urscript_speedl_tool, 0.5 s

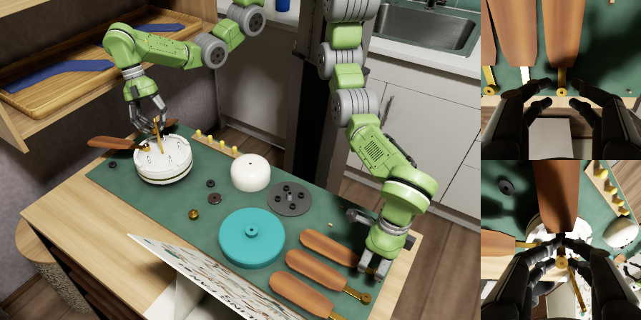R -271 644 821, 26 90 -35, 97 -25 7, 0, tips 19 -7 146, 18 9 147, -18 17 146, -18 -15 146. L 285 731 415, 0 100 0, 58 0 81, 29, tips 19 23 146, 18 -22 146, -18 -22 147, -18 22 146. Base. Camera 786, -2 69 72, 100 3 0

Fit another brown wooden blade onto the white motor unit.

speedl(in_tool([0.025, 0.024, -0.007, 0.29, 0.52, 0.06]), a=5) # right
rq_move(255) # right
set_thumb([0.000, 0.009, -0.003]) # right
set_index([0.000, -0.010, -0.006]) # right
set_middle([0.000, -0.011, -0.004]) # right
set_ring([0.000, 0.010, -0.005]) # right
speedl(in_tool([0.000, 0.000, 0.000, 0.00, 0.00, 0.00]), a=5) # left
rq_move(197) # left
set_thumb([0.000, 0.000, 0.000]) # left
set_index([0.000, 0.000, 0.000]) # left
set_middle([0.000, 0.000, 0.000]) # left
set_ring([0.000, 0.000, 0.000]) # left
set_base([0.000, 0.000, 0.000])
